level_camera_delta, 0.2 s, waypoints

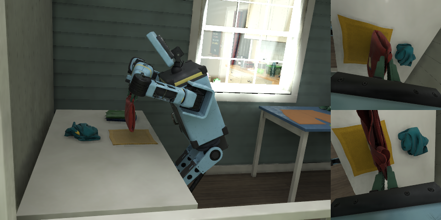R -202 442 1993, -26 95 -18, -92 -30 -23, 8. L -167 441 1848, -33 95 -1, -91 -32 -27, 9. Base. Camera 1514, 2 26 97, 100 -8 0

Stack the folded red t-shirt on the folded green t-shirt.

R500500501500500500496 L500500501500500500496 B499468492
